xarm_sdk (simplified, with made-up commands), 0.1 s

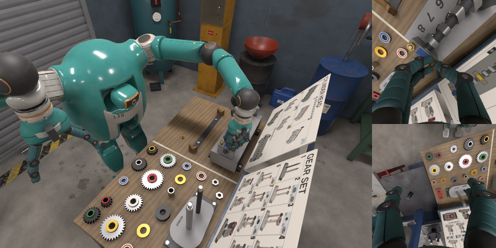R 418 -319 1205, 0 0 -100, 0 100 0, 126, tips 0 -75 146, 12 74 147, -12 74 147. L 611 191 977, -1 -1 -100, 61 79 -1, 1, tips 0 9 146, 12 -9 147, -12 -9 147. Base. Camera 845 -343 1629, -49 52 -70, 72 69 1
right.set_servo_cartesian([418.3, -319.0, 1204.7, 179.7, 0.0, 180.0])
right.set_gripper_position(850)
right.move_thumb(0.0, -74.9, 145.6)
right.move_index(11.5, 73.6, 146.7)
right.move_middle(-11.5, 73.6, 146.7)
left.set_servo_cartesian([610.5, 190.7, 977.0, -179.5, -0.1, 142.3])
left.set_gripper_position(5)
left.move_thumb(0.0, 9.1, 145.6)
left.move_index(11.5, -8.9, 146.9)
left.move_middle(-11.5, -8.5, 146.7)
base.move(0.0, 0.0, 0.0)

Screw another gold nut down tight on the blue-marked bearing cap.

right.set_servo_cartesian([417.7, -318.9, 1205.2, 179.7, 0.0, 180.0])
left.set_servo_cartesian([610.6, 189.6, 977.0, -179.5, 0.1, 112.3])
left.set_gripper_position(3)
left.move_thumb(0.0, -0.3, 141.3)
left.move_index(11.5, -1.3, 144.3)
left.move_middle(-11.5, -1.5, 143.9)
base.move(-0.1, 0.0, 0.0)
